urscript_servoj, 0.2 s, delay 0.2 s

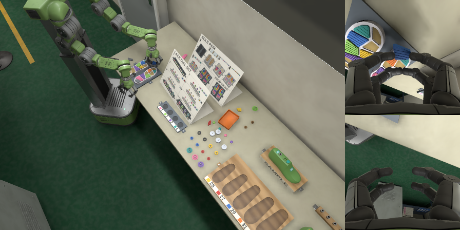R joints 18 -32 74 64 39 -135 53, 398 -351 67, -8 -18 -98, 92 -40 0, 36, tips 18 -26 131, 18 26 131, -18 26 130, -18 -26 131. L joints -27 15 35 54 147 124 -17, 524 -78 61, -2 -19 -98, 100 -5 -1, 26, tips 18 20 131, 18 -22 131, -18 -6 130, -18 7 130. Torso joints 776. Base. Camera 996 -1274 1593, -15 46 -88, 98 17 -8
servoj([0.3096, -0.5658, 1.2863, 1.1230, 0.6720, -2.3547, 0.9183]) # right
rq_move(182) # right
set_thumb([0.018, -0.026, 0.131]) # right
set_index([0.018, 0.026, 0.131]) # right
set_middle([-0.018, 0.026, 0.130]) # right
set_ring([-0.018, -0.026, 0.131]) # right
servoj([-0.4701, 0.2668, 0.6041, 0.9480, 2.5664, 2.1675, -0.3021]) # left
rq_move(203) # left
set_thumb([0.018, 0.020, 0.131]) # left
set_index([0.018, -0.022, 0.131]) # left
set_middle([-0.018, -0.006, 0.130]) # left
set_ring([-0.018, 0.007, 0.130]) # left
set_torso([0.776])
set_base([0.000, 0.000, 0.0000])

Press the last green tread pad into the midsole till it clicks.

servoj([0.3083, -0.5667, 1.2873, 1.1227, 0.6725, -2.3557, 0.9204]) # right
set_ring([-0.018, -0.026, 0.130]) # right
servoj([-0.5906, 0.4415, 0.5118, 0.7619, 2.6256, 2.1003, -0.6344]) # left
rq_move(233) # left
set_thumb([0.018, 0.017, 0.130]) # left
set_index([0.018, -0.016, 0.129]) # left
set_middle([-0.018, -0.004, 0.129]) # left
set_ring([-0.018, 0.004, 0.129]) # left
